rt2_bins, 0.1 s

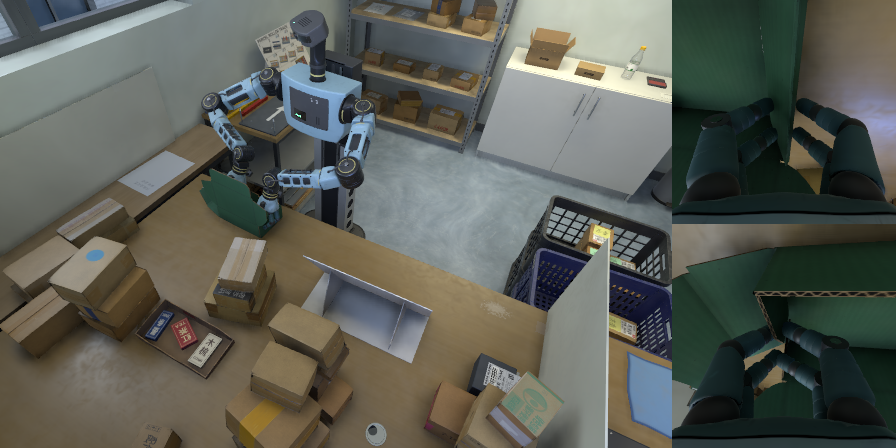R 460 -177 58, 41 -14 -90, 3 99 -14, 0, tips 18 -8 131, 19 4 130, -19 -2 124, -19 -9 132. L 484 36 50, 27 -9 -96, -5 99 -11, 21, tips 18 20 129, 19 -17 129, -19 -14 128, -19 17 129. Base. Camera 1252 865 1186, -59 -37 -72, -55 83 3

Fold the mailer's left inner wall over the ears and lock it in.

0 128 128 128 128 128 128 255 128 128 128 128 128 128 128 128 128 128 128 128 127 129 128 132 119 129 255 128 122 125 128 136 121 128 136 122 128 120 122 128 128 128
